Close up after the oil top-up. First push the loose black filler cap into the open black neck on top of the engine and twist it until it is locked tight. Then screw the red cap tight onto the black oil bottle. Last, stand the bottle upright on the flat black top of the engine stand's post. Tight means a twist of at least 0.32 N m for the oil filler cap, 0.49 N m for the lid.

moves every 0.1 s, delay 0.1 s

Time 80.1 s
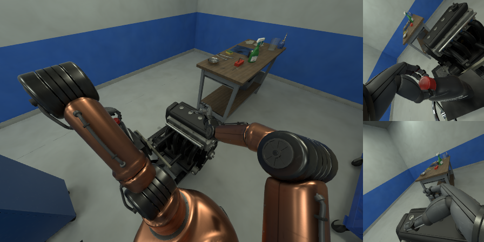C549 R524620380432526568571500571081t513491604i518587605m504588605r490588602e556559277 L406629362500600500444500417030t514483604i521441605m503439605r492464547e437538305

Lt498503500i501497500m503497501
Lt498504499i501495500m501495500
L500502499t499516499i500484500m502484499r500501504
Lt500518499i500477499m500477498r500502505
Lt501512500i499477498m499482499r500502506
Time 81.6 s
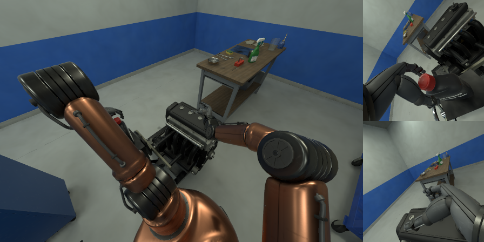C549 R524620380432526568571500571081t513491604i518587605m504588605r490588602e556559277 L406627361500600500444500417067t513500604i520421605m506421605r492466555e439537304

L501475498
L503474496
L506473493
L509472488
L511471485
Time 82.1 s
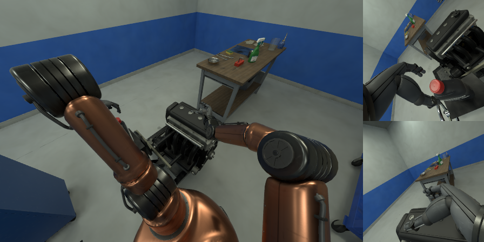C549 R524620380432526568571500571081t513491604i518587605m504588605r490588602e556559277 L408613359500600500444500417067t513500604i520421605m506421605r492466555e446531299

L511473485
L509477488
L505487493
hold
L500500500
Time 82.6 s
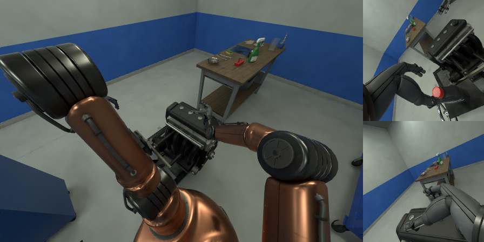C549 R524620380432526568571500571081t513491604i518587605m504588605r490588602e556559277 L412602353500600500444500417067t513500604i520421605m506421605r492466555e452526294

hold
hold
hold
hold
hold
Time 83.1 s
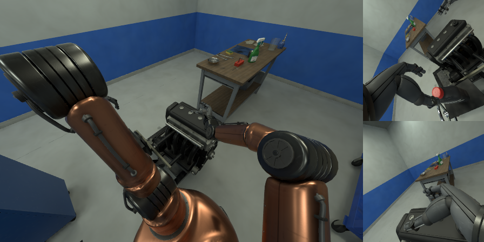C549 R524620380432526568571500571081t513491604i518587605m504588605r490588602e556559277 L412602353500600500444500417067t513500604i520421605m506421605r492466555e452526294

hold
hold
hold
hold
hold
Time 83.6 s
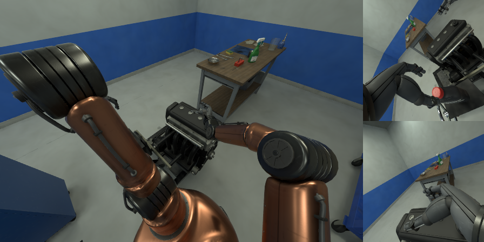C549 R524620380432526568571500571081t513491604i518587605m504588605r490588602e556559277 L412602353500600500444500417067t513500604i520421605m506421605r492466555e452526294

done
